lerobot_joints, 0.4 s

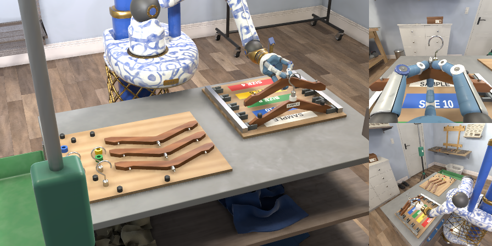R joints -106 73 -41 108 95 -51 114, 440 391 138, 100 1 -1, 0 -86 -51, 23, tips 0 -12 146, 11 6 146, -30 17 146. Torso joints 480. Base. Camera 1868 -476 921, -82 28 -51, 33 94 -2
{"j1.pos": -105.9, "j2.pos": 73.1, "j3.pos": -40.5, "j4.pos": 107.8, "j5.pos": 95.3, "j6.pos": -51.3, "j7.pos": 114.2, "grip.pos": 16, "thumb_x.pos": 0.0, "thumb_y.pos": -11.7, "thumb_z.pos": 146.1, "index_x.pos": 10.5, "index_y.pos": 5.7, "index_z.pos": 145.8, "middle_x.pos": -30.0, "middle_y.pos": 16.6, "middle_z.pos": 145.9, "t1.pos": 480.3, "forward.pos": 0.0, "left.pos": 0.0, "turn_left.pos": 0.0}

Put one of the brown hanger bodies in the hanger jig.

{"j1.pos": -105.6, "j2.pos": 75.6, "j3.pos": -39.7, "j4.pos": 106.0, "j5.pos": 96.0, "j6.pos": -52.7, "j7.pos": 114.9, "grip.pos": 6, "thumb_x.pos": 0.0, "thumb_y.pos": -0.2, "thumb_z.pos": 140.0, "index_x.pos": -1.6, "index_y.pos": -4.7, "index_z.pos": 137.0, "middle_x.pos": -15.7, "middle_y.pos": 7.6, "middle_z.pos": 140.9, "t1.pos": 480.3, "forward.pos": 0.0, "left.pos": -0.1, "turn_left.pos": 0.0}
